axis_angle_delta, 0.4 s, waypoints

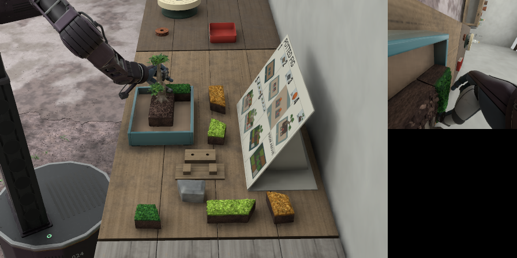R 410 -339 83, 73 -40 -55, 48 88 0, 36, tips 14 6 104, 14 71 106, 6 37 55, -9 35 48, -19 35 43. Base. Camera -213 -1638 957, 39 71 -59, 87 -49 -2

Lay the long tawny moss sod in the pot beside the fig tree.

position: 0.0 0.0 2.5; gripper: 3.5; thumb: -0.1 0.1 0.0; index: -0.1 0.1 0.0; middle: 0.0 -0.1 0.7; ring: 0.0 -0.2 0.7; little: 0.0 -0.1 0.4
base: 0.0 0.0 0.0
